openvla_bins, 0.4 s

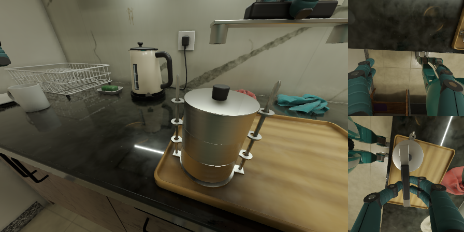R 119 -114 115, 1 86 51, 4 -51 86, 9, tips 0 -14 145, 12 13 146, -12 13 147. L -276 -84 151, 0 86 50, 95 15 -26, 126, tips 0 75 145, 12 -74 147, -12 -74 147. Base. Head 18 30. Camera 1068, 0 -86 -50

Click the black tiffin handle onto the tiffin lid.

102 122 133 127 161 148 0 128 128 128 128 128 128 128 128 128 128 128 128 128 128 128 255 128 128 128 128 128 128 128 128 128 128 128 128 128 128
